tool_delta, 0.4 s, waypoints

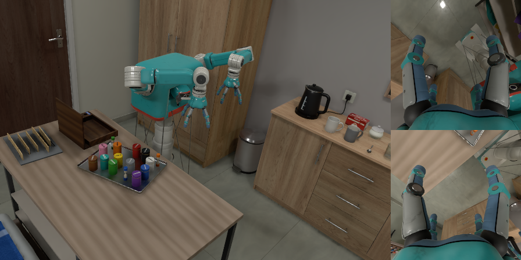R 86 737 1317, 0 100 0, 60 0 80, 126, tips 0 -73 123, 72 0 123, 0 72 123, -72 0 123. L 276 763 1646, 0 100 0, -60 0 -80, 126, tips 0 73 123, 73 0 123, 0 -73 123, -73 0 123. Base. Camera 1071, 6 51 86, 99 -12 0

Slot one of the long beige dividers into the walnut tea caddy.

R500500500t500500500i500500500m500500500r500500500 L500500500 B487500500
